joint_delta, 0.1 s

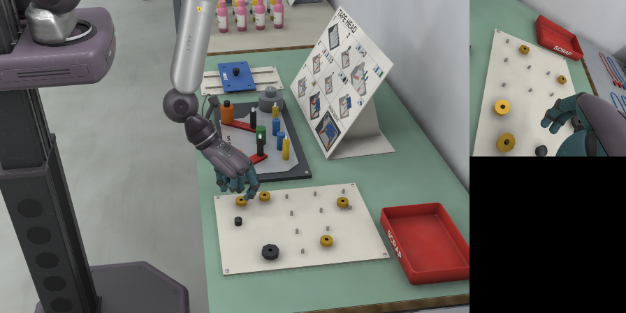R joints 5 74 -27 118 -15 -47 39, 409 -207 73, 0 0 -100, 87 -50 0, 44, tips 15 17 124, 24 76 125, 6 76 125, -10 40 66, -21 39 60. Torso joints 907. Base. Camera 330 -1174 845, 7 82 -57, 99 -11 -3

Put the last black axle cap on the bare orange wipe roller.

R535535504452524525518499t500500500i500500500m500500500r500500500l500500500 B500500500
